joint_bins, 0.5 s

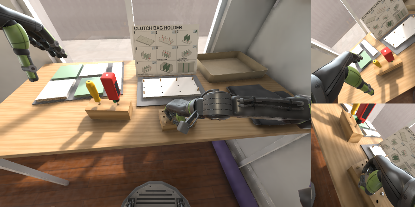R joints 86 50 -89 136 55 -63 54, 380 -69 45, 5 5 -100, 76 65 8, 0, tips 18 33 107, 19 54 108, 7 43 74, -10 40 66, -21 39 59. L joints 139 67 -92 116 98 -96 50, 382 280 306, 0 0 -100, -100 0 0, 96, tips 15 12 123, 21 -106 124, 4 -106 125, -13 -107 122, -28 -104 102. Torso joints 288. Base. Head 0 47. Camera 100 1 456, 68 0 -73, 0 -100 0

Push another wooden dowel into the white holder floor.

139 128 136 127 147 123 123 1 129 133 126 129 124 126 128 128 125 128 128 123 128 128 124 128 128 128 128 128 128 128 255 128 128 128 128 128 128 128 128 128 128 128 128 128 128 128 128 128 128 128 128 128
